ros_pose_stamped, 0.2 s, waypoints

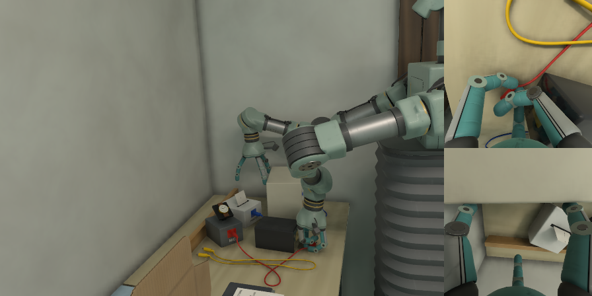R 628 -270 138, -7 0 -100, 47 88 -3, 142, tips 0 -81 147, 74 42 144, -70 40 146. L 416 49 0, 15 -1 -99, 75 66 10, 15, tips 0 -28 100, 9 -3 132, -9 -3 131. Base. Camera 339 1173 625, 28 -93 -24, -96 -26 -8
right_pose: {position: {x: 0.6282, y: -0.2701, z: 0.1381}, orientation: {x: -0.245, y: -0.969, z: 0.010, w: 0.031}}
right_gripper: {position: 0.1421}
right_thumb: {thumb_x: 0.0000, thumb_y: -0.0812, thumb_z: 0.1468}
right_index: {index_x: 0.0742, index_y: 0.0425, index_z: 0.1444}
right_middle: {middle_x: -0.0700, middle_y: 0.0404, middle_z: 0.1462}
left_pose: {position: {x: 0.4161, y: 0.0494, z: 0.0002}, orientation: {x: 0.413, y: 0.908, z: 0.025, w: 0.069}}
left_gripper: {position: 0.0154}
left_thumb: {thumb_x: 0.0000, thumb_y: -0.0281, thumb_z: 0.1004}
left_index: {index_x: 0.0091, index_y: -0.0033, index_z: 0.1315}
left_middle: {middle_x: -0.0090, middle_y: -0.0027, middle_z: 0.1313}
base: {forward: 0.0000, left: 0.0000, turn_left: 0.000}

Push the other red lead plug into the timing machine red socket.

right_pose: {position: {x: 0.6275, y: -0.2698, z: 0.1480}, orientation: {x: -0.242, y: -0.970, z: 0.010, w: 0.035}}
right_thumb: {thumb_x: 0.0000, thumb_y: -0.0804, thumb_z: 0.1467}
right_index: {index_x: 0.0828, index_y: 0.0415, index_z: 0.1407}
right_middle: {middle_x: -0.0693, middle_y: 0.0405, middle_z: 0.1460}
left_pose: {position: {x: 0.4163, y: 0.0488, z: 0.0001}, orientation: {x: 0.413, y: 0.908, z: 0.024, w: 0.069}}
left_gripper: {position: 0.0006}
left_thumb: {thumb_x: 0.0000, thumb_y: -0.0280, thumb_z: 0.1012}
left_index: {index_x: 0.0031, index_y: -0.0018, index_z: 0.1284}
left_middle: {middle_x: -0.0028, middle_y: -0.0025, middle_z: 0.1281}
base: {forward: 0.0004, left: -0.0003, turn_left: -0.001}
